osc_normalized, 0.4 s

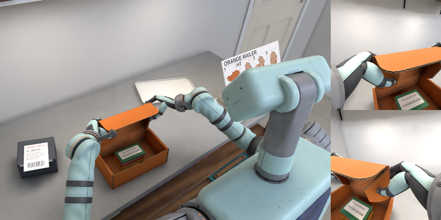R 548 -66 969, 13 73 -67, 98 0 18, 28, tips 12 18 104, 18 59 105, 3 59 105. L 548 97 968, 12 -74 -67, -98 0 -18, 35, tips 13 -15 104, 18 -63 105, 3 -63 105. Base. Camera -92 443 1669, 57 -53 -63, -61 -78 10

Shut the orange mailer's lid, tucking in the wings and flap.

[-0.170, -0.003, -0.117, 0.188, -0.375, 0.069, 0.35, 0.000, 0.000, 0.000, 0.000, 0.000, 0.000, 0.000, 0.000, 0.000, -0.171, 0.004, -0.121, -0.191, -0.382, -0.070, 0.19, 0.003, -0.007, 0.000, -0.006, 0.000, 0.000, 0.000, 0.000, 0.000, 0.000, 0.000, 0.000]
